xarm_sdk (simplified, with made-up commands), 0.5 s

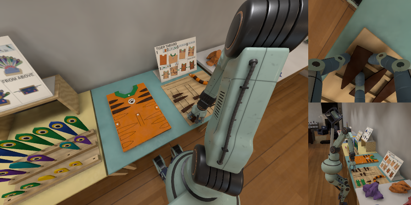R 193 -231 21, 0 0 -100, 99 11 0, 36, tips 0 -27 147, 21 12 146, -22 14 147. Base. Head -28 55. Camera 39 176 692, 50 -27 -82, -47 -88 0
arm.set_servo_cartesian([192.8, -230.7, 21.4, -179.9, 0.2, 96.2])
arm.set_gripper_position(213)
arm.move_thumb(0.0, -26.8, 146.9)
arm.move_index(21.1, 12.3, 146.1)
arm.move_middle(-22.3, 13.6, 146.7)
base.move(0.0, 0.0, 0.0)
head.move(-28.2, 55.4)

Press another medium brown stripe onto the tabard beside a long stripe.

arm.set_servo_cartesian([211.8, -216.0, 60.5, -180.1, 0.1, 96.0])
arm.set_gripper_position(123)
arm.move_thumb(0.0, -22.5, 145.7)
arm.move_index(20.4, 10.9, 145.8)
arm.move_middle(-20.1, 8.6, 144.7)
base.move(-0.1, -0.2, 0.0)
